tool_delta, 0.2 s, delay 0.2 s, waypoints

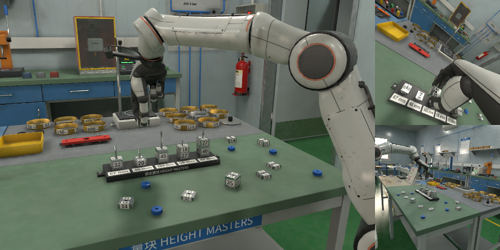R -138 257 937, 1 100 -1, -27 1 96, 30, tips 21 39 177, 34 90 178, 9 90 178, -14 61 79, -31 59 72. Base. Camera 1219, 0 29 96, 100 -1 0

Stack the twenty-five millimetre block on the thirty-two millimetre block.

R579503519500501493485t502515496i499494498m499493497r499500500l501500501
